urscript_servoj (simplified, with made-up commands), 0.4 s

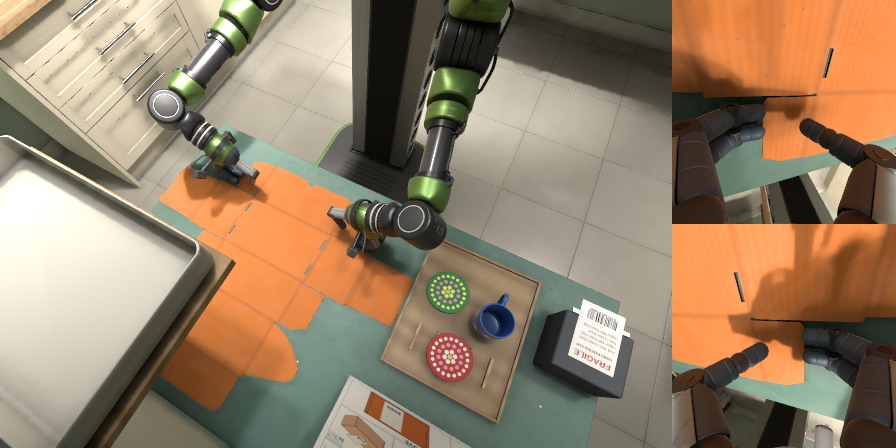R joints 7 8 72 58 -90 78, 497 -131 8, 0 33 -95, -1 -95 -33, 33, tips 0 -24 129, 12 26 131, -12 26 131. L joints 12 9 70 58 -95 75, 499 167 9, 0 -33 -94, 0 -94 33, 33, tips 0 24 129, 12 -26 131, -12 -26 131. Torso joints 718. Base. Camera 765 316 753, -33 -23 -91, -48 88 -5
right: servoj([0.1197, 0.1342, 1.2611, 1.0197, -1.5752, 1.3607])
right: rq_move(189)
right: set_thumb([0.000, -0.024, 0.129])
right: set_index([0.012, 0.026, 0.131])
right: set_middle([-0.012, 0.026, 0.131])
left: servoj([0.2044, 0.1633, 1.2232, 1.0039, -1.6508, 1.3040])
left: rq_move(188)
left: set_thumb([0.000, 0.024, 0.129])
left: set_index([0.012, -0.026, 0.131])
left: set_middle([-0.012, -0.026, 0.131])
set_torso([0.718])
set_base([0.000, 0.000, 0.0000])

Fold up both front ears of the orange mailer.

right: servoj([0.1117, 0.1241, 1.2911, 1.0338, -1.5832, 1.3811])
right: rq_move(214)
right: set_index([0.012, 0.022, 0.131])
right: set_middle([-0.012, 0.022, 0.131])
left: servoj([0.1972, 0.1541, 1.2509, 1.0210, -1.6610, 1.3247])
left: rq_move(215)
left: set_index([0.012, -0.022, 0.131])
left: set_middle([-0.012, -0.022, 0.131])
set_base([0.000, 0.000, -0.0002])
